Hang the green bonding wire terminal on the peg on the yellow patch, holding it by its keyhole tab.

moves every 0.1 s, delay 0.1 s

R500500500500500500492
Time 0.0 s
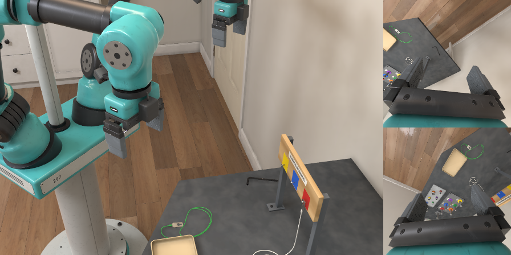C536 R472627409500600500559500581094 L526626525500600499559500581094

R502506504500499501500
R505517509501497504486
R508528514502495506500
R510536519501493506492
R511541522500491506500
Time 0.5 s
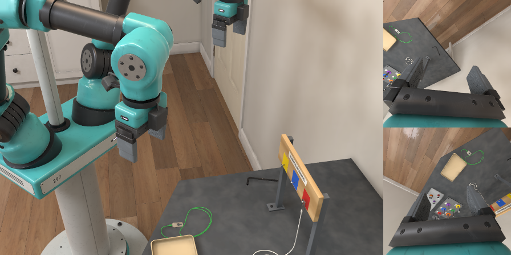C536 R475638415493600502553503585069 L526626525500600499559500581094

R511545522500490505492
R510545521499488502500
R510546522498486500492
R511547522498485499500
R511547520498485498491
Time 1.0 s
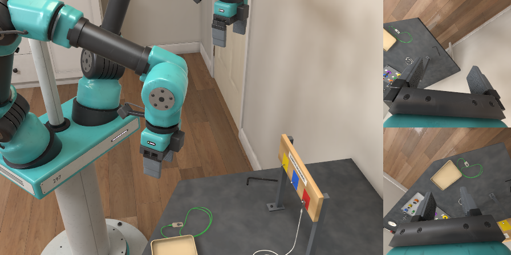C536 R480661426488599497534507594053 L526626525500600499559500581094

R510545519499485497500
R509547519500484496492
R508548519500483495500
R508549518501483495492
R507549517502484494500
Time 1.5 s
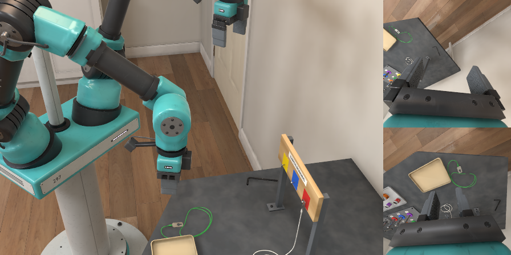C536 R486689437497600494502506600028 L526626525500600499559500581094

R506550515502485494500
R505549513503488496500
R505547509503492499500
R504540505503496502500
R503531502502499503500
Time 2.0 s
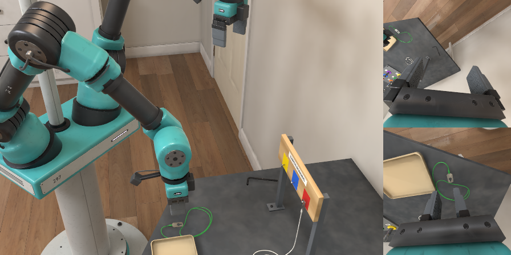C536 R488713443502600499483502599028 L526626525500600499559500581094

R502519501
R501508500
R500501500500500500500
hold
hold
hold
